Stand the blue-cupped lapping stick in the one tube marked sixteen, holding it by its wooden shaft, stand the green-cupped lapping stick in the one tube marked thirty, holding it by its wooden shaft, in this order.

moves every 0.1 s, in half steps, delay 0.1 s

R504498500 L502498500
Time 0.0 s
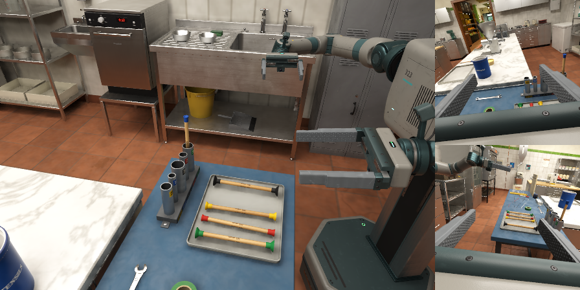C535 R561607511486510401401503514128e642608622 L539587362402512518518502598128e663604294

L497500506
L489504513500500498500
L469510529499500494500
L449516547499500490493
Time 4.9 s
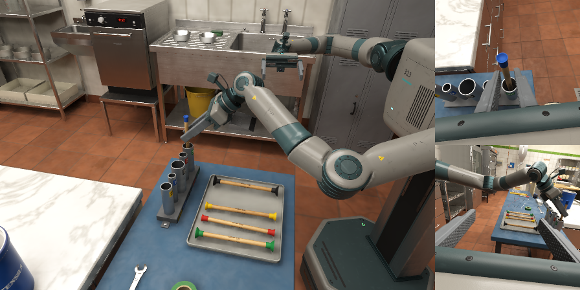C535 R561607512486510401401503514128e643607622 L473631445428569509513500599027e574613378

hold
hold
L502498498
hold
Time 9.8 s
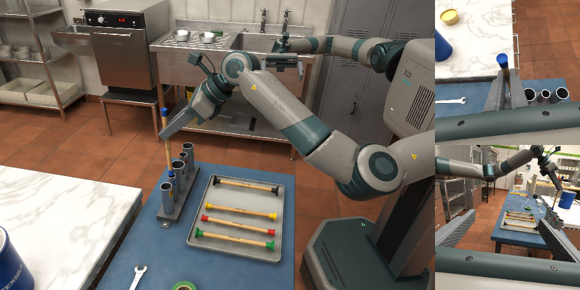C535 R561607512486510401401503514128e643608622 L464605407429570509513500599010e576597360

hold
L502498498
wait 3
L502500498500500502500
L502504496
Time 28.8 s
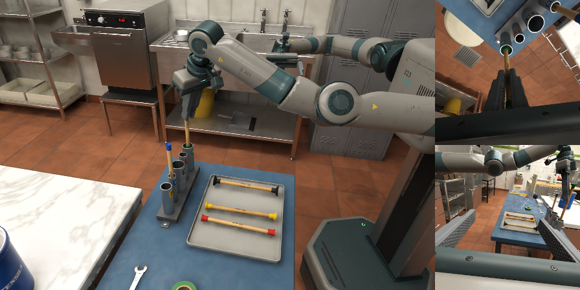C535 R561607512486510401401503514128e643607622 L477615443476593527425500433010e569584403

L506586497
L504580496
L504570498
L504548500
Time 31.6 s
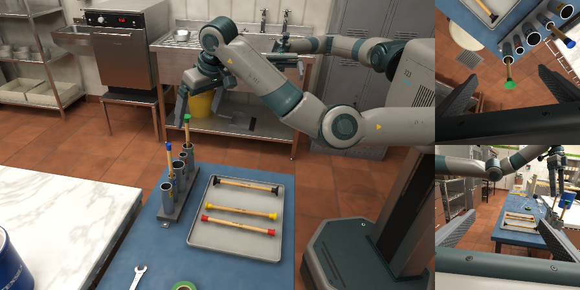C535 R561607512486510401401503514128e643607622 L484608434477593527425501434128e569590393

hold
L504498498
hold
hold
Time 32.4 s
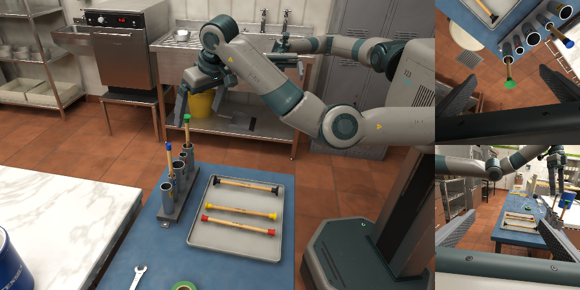C535 R561607512486510401401503514128e643607622 L485607434477593527425500433128e569589392

done
